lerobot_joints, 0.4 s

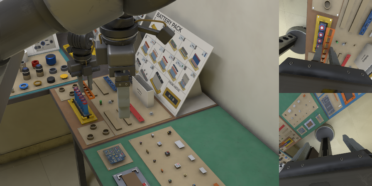R joints 120 18 -95 131 -74 24 -154, 372 -107 458, 0 0 -100, 0 -100 0, 110. L joints 58 80 -109 116 -44 -24 47, 256 490 101, 0 0 -100, 93 36 -1, 23. Torso joints 920. Base. Camera 350 -723 868, 8 83 -55, 99 -10 -1
{"right_j1.pos": 119.9, "right_j2.pos": 17.6, "right_j3.pos": -94.9, "right_j4.pos": 131.4, "right_j5.pos": -73.6, "right_j6.pos": 24.0, "right_j7.pos": -153.9, "right_grip.pos": 100, "left_j1.pos": 58.1, "left_j2.pos": 80.1, "left_j3.pos": -109.0, "left_j4.pos": 116.0, "left_j5.pos": -44.4, "left_j6.pos": -24.5, "left_j7.pos": 47.2, "left_grip.pos": 21, "t1.pos": 919.8, "forward.pos": 0.0, "left.pos": 0.0, "turn_left.pos": 0.0}

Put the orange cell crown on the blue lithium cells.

{"right_j1.pos": 119.9, "right_j2.pos": 17.6, "right_j3.pos": -94.9, "right_j4.pos": 131.4, "right_j5.pos": -73.6, "right_j6.pos": 24.0, "right_j7.pos": -154.0, "right_grip.pos": 100, "left_j1.pos": 55.1, "left_j2.pos": 81.4, "left_j3.pos": -110.1, "left_j4.pos": 118.1, "left_j5.pos": -40.5, "left_j6.pos": -27.5, "left_j7.pos": 45.4, "left_grip.pos": 15, "t1.pos": 919.7, "forward.pos": 0.0, "left.pos": 0.0, "turn_left.pos": 0.0}
